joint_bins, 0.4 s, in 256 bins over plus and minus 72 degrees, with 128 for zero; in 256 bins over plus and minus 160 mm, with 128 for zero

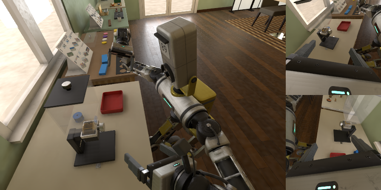R joints 66 68 7 120 -49 93 -21, 270 -228 297, 38 79 -48, 90 -18 40, 110. L joints 77 77 -23 103 -39 86 -52, 338 264 304, 27 -87 -42, -91 -8 -42, 110. Torso joints 224. Base. Camera 399 444 700, -25 -69 -68, -92 39 -7

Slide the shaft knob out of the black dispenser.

139 118 112 127 120 129 148 255 128 128 128 128 128 128 128 255 127 128 128 128
